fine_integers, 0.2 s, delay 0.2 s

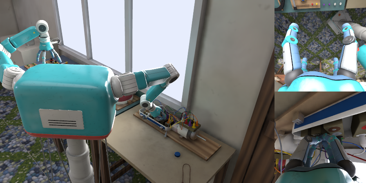R 387 -497 69, 20 -61 -77, 84 -30 45, 2, tips 0 -1 119, 6 0 122, 0 14 120, -13 0 120. L 406 259 474, 1 0 -100, 0 -100 0, 126, tips 0 73 123, 73 0 123, 0 -73 123, -73 0 123. Base. Camera -930 -368 1046, 86 4 -50, 5 -100 2
38675,-49664,6909,21003,12874,-2072,166,0,-114,11930,568,0,12196,0,1392,12026,-1262,0,12025,40633,25909,47373,31412,-7,84,12610,0,7273,12312,7280,0,12308,0,-7278,12309,-7280,0,12308,0,0,0

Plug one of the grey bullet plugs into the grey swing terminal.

38710,-49486,6932,21107,12996,-2099,0,0,1892,10077,-2830,0,8595,0,-1869,9276,1990,0,9184,40645,25916,47398,31412,-9,102,12610,0,7273,12311,7280,0,12308,0,-7278,12309,-7280,0,12308,-1,-4,0
